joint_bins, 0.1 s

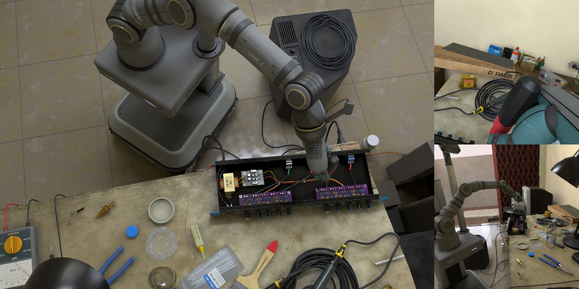R joints -101 41 -25 57 -8 46 75, 141 635 913, -18 42 -89, 91 41 1, 8, tips 14 25 105, 13 54 105, 5 37 58. Torso joints 368. Camera 464 552 1806, -25 -17 -95, -56 83 0

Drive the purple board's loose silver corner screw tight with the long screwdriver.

128 128 128 128 128 128 128 37 124 128 128 131 128 128 128 128 128 128
